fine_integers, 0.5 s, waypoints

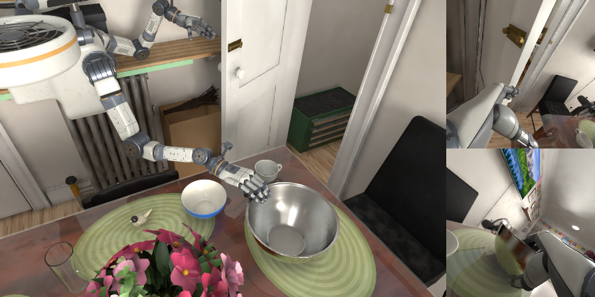R 400 -679 86, 32 -60 -73, 35 -64 68, 57, tips 15 11 125, 21 83 125, 4 82 125, -12 83 122, -28 85 109. L 511 27 349, 12 -83 -54, -98 -17 4, 96, tips 15 12 123, 21 -106 124, 4 -106 125, -13 -107 122, -28 -104 102. Camera 34 -1181 807, 33 69 -65, 90 -43 0
40014,-67923,8554,23341,5938,2311,5660,1516,1114,12464,2096,8309,12549,416,8237,12525,-1224,8333,12161,-2762,8486,10936,51125,2700,34919,17802,-14665,9281,9600,1503,1196,12309,2111,-10563,12425,398,-10617,12531,-1256,-10692,12153,-2814,-10436,10223

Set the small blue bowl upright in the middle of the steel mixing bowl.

39081,-65244,8533,23355,5926,2426,5633,1533,1074,12465,2095,8251,12485,418,8242,12521,-1229,8347,12159,-2769,8553,10884,51124,2706,34915,17803,-14658,9284,9600,1502,1195,12310,2112,-10563,12425,398,-10617,12530,-1257,-10692,12153,-2815,-10436,10223
